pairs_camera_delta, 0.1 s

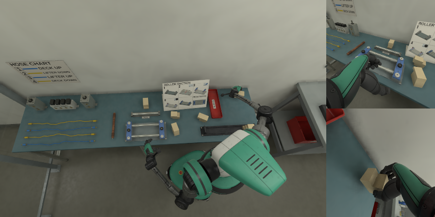R 727 -146 1646, 60 40 69, 14 -90 40, 44, tips 16 18 125, 21 77 125, 4 77 126, -12 76 122, -27 73 109. L -65 282 1320, 42 -7 90, 72 64 -29, 76, tips 15 -1 125, 21 -92 126, 4 -93 125, -12 -93 122, -28 -94 107. Base. Camera 1511, 1 -41 -91

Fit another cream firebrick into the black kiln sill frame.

R: position x=+9 y=-17 z=-45 rotation rx=-0.1 ry=-1.3 rz=-1.6 grip=-15 thumb thumb_x=+0 thumb_y=+27 thumb_z=-7 index index_x=+0 index_y=-15 index_z=-3 middle middle_x=+0 middle_y=-8 middle_z=-2 ring ring_x=+0 ring_y=-5 ring_z=-1 little little_x=+0 little_y=+1 little_z=+0 | L: position x=+0 y=+1 z=+0 rotation rx=+0.1 ry=+0.0 rz=+0.0 grip=+1 thumb thumb_x=+0 thumb_y=+0 thumb_z=+0 index index_x=+0 index_y=+0 index_z=+0 middle middle_x=+0 middle_y=+0 middle_z=+0 ring ring_x=+0 ring_y=+0 ring_z=+0 little little_x=+0 little_y=+0 little_z=+0 | base forward=+0 left=+0 turn_left=+0.0
